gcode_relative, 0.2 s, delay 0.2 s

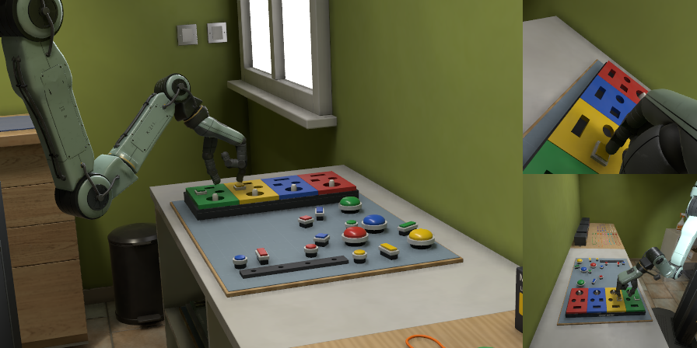R 415 361 88, 0 0 -100, 95 31 0, 22, tips 19 28 149, 20 86 151, 8 52 89, -13 48 80. Base. Camera 678 -1612 572, -9 97 -24, 100 8 -5

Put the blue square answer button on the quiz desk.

G91 G1 X2.3 Y-3.4 Z5.0 A0.0 B0.0 C0.0 S26.1
M100 (thumb) -0.2 -5.3 0.0
M100 (index) 0.2 4.1 0.1
